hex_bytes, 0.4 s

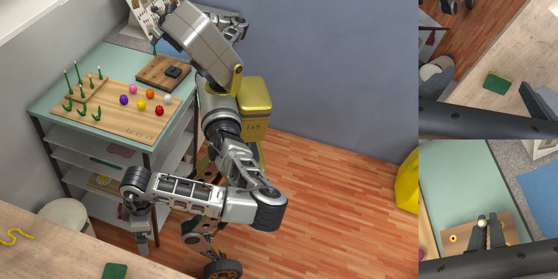R -214 923 1448, -44 85 27, 52 0 85, 7. L -129 847 447, 0 100 0, 11 0 -99, 110. Base. Camera 1056, 4 74 67, 100 -5 0

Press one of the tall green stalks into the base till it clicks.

75D8CE7FD7FC7FD80BFEF800800800800800800000800800800
